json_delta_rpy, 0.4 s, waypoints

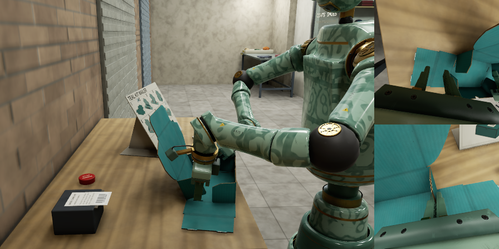R 474 -124 41, 76 -3 -65, -6 -100 -1, 3. L 492 224 99, 11 -30 -95, -5 -95 30, 33. Base. Camera 476 1043 525, 6 -96 -27, -100 -6 0

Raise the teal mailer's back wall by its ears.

{"right": {"position": {"x": -0.3, "y": -2.1, "z": -8.4}, "rotation": {"roll": -0.3, "pitch": -0.3, "yaw": -0.4}, "grip": 0.04}, "left": {"position": {"x": 12.9, "y": -85.8, "z": 20.9}, "rotation": {"roll": 16.4, "pitch": 4.1, "yaw": -0.4}, "grip": 0.31}, "base": {"forward": 0.0, "left": 0.1, "turn_left": 0.0}}
